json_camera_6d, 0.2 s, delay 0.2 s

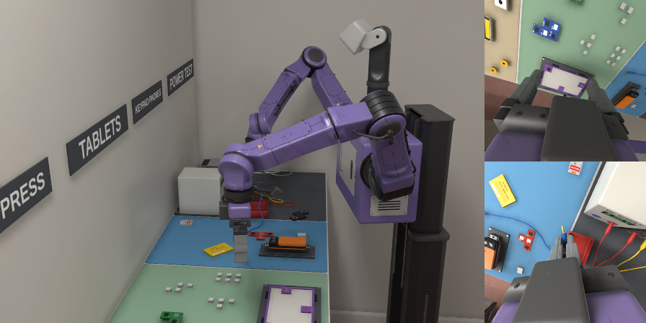R 1 70 1912, -29 94 17, -42 -28 86, 10. L -6 203 1329, 2 95 32, -5 -32 95, 94. Base. Camera 814, -2 -95 -32
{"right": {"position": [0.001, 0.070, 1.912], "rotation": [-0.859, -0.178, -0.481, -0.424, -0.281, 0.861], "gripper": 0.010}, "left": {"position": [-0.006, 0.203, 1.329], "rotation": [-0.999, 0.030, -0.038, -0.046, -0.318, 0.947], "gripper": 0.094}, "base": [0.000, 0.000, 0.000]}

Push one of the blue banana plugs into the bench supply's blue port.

{"right": {"position": [-0.009, 0.129, 1.989], "rotation": [-0.941, -0.338, 0.000, 0.113, -0.316, 0.942], "gripper": 0.000}, "left": {"position": [-0.006, 0.203, 1.329], "rotation": [-0.999, 0.029, -0.038, -0.045, -0.318, 0.947], "gripper": 0.094}, "base": [0.000, 0.000, 0.000]}
